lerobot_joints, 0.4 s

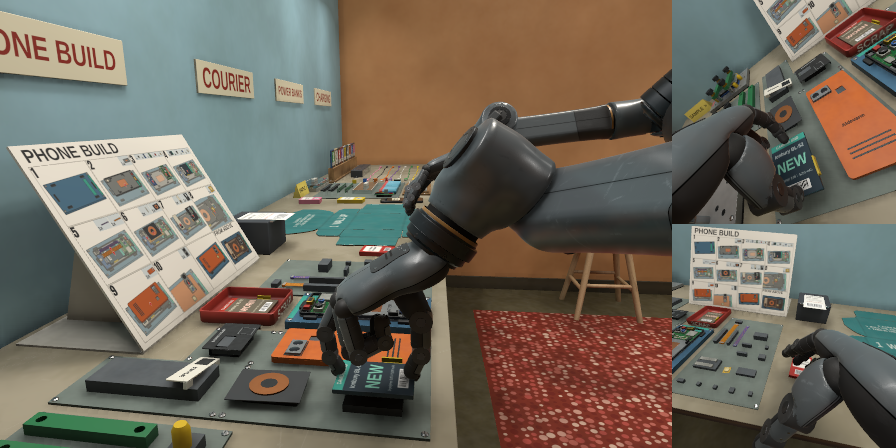R joints 131 137 -142 117 -70 43 -172, 455 -326 910, 4 52 -85, 100 -8 0, 96, tips 17 -13 122, 29 106 123, 6 107 125, -18 107 121. L joints 52 87 -66 143 41 -75 93, 486 204 842, -1 -1 -100, -97 -23 1, 37, tips 16 -11 121, 27 -85 122, 6 -44 64, -13 -42 57. Torso joints 522. Base. Camera 404 633 1083, 26 -94 -21, -97 -26 -3
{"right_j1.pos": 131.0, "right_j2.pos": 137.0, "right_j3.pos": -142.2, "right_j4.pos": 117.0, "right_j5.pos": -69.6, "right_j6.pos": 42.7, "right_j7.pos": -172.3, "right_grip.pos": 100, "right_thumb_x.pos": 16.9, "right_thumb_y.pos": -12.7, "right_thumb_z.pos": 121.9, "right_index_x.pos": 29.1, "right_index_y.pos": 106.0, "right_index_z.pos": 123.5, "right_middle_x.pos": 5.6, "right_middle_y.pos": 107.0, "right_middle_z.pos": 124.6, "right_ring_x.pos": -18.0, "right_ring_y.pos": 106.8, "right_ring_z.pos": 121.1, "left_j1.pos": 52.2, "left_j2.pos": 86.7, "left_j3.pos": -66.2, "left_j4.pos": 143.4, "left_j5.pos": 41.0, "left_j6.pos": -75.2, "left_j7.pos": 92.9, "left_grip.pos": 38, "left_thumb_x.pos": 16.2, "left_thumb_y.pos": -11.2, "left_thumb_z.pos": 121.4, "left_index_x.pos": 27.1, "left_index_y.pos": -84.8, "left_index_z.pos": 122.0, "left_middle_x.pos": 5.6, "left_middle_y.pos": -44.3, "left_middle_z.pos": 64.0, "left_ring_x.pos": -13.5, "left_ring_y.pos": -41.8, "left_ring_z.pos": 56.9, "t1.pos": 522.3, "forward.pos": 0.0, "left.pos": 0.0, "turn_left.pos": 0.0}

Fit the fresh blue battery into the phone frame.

{"right_j1.pos": 131.0, "right_j2.pos": 137.0, "right_j3.pos": -142.2, "right_j4.pos": 117.0, "right_j5.pos": -69.6, "right_j6.pos": 42.7, "right_j7.pos": -172.3, "right_grip.pos": 100, "right_thumb_x.pos": 16.8, "right_thumb_y.pos": -12.7, "right_thumb_z.pos": 121.9, "right_index_x.pos": 29.1, "right_index_y.pos": 105.9, "right_index_z.pos": 123.5, "right_middle_x.pos": 5.6, "right_middle_y.pos": 107.0, "right_middle_z.pos": 124.6, "right_ring_x.pos": -18.0, "right_ring_y.pos": 106.8, "right_ring_z.pos": 121.1, "left_j1.pos": 53.0, "left_j2.pos": 85.9, "left_j3.pos": -65.9, "left_j4.pos": 143.3, "left_j5.pos": 41.8, "left_j6.pos": -76.2, "left_j7.pos": 92.9, "left_grip.pos": 23, "left_thumb_x.pos": 18.2, "left_thumb_y.pos": -22.2, "left_thumb_z.pos": 119.5, "left_index_x.pos": 26.1, "left_index_y.pos": -70.3, "left_index_z.pos": 120.0, "left_middle_x.pos": 5.6, "left_middle_y.pos": -45.0, "left_middle_z.pos": 63.5, "left_ring_x.pos": -13.4, "left_ring_y.pos": -42.5, "left_ring_z.pos": 56.2, "t1.pos": 522.4, "forward.pos": 0.1, "left.pos": 0.0, "turn_left.pos": 0.0}
